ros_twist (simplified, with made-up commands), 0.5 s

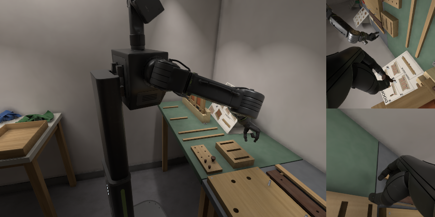R 570 -278 114, -9 -12 -99, 77 -63 1, 19, tips 13 17 105, 13 61 105, 5 37 62, -9 34 55, -18 33 50. L 483 209 233, 87 -12 -48, 16 99 4, 3, tips 13 -27 104, 13 -49 105, 6 -37 54, -8 -36 48, -18 -35 43. Base. Camera -227 -741 640, 44 81 -39, 88 -48 0

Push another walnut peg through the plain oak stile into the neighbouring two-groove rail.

right_twist: {linear: {x: 0.000, y: 0.000, z: 0.000}, angular: {x: 0.00, y: 0.00, z: 0.00}}
right_gripper: {position: 0.019}
right_thumb: {thumb_x: 0.000, thumb_y: 0.000, thumb_z: 0.000}
right_index: {index_x: 0.000, index_y: 0.000, index_z: 0.000}
right_middle: {middle_x: 0.000, middle_y: 0.000, middle_z: 0.000}
right_ring: {ring_x: 0.000, ring_y: 0.000, ring_z: 0.000}
right_little: {little_x: 0.000, little_y: 0.000, little_z: 0.000}
left_twist: {linear: {x: 0.073, y: 0.079, z: 0.030}, angular: {x: 0.00, y: -0.30, z: -0.09}}
left_gripper: {position: 0.000}
left_thumb: {thumb_x: -0.001, thumb_y: -0.001, thumb_z: 0.000}
left_index: {index_x: -0.002, index_y: -0.001, index_z: 0.001}
left_middle: {middle_x: 0.000, middle_y: 0.000, middle_z: 0.000}
left_ring: {ring_x: 0.000, ring_y: 0.000, ring_z: -0.001}
left_little: {little_x: 0.000, little_y: 0.000, little_z: 0.000}
cmd_vel: {linear: {x: 0.000, y: 0.000}, angular: {z: 0.000}}
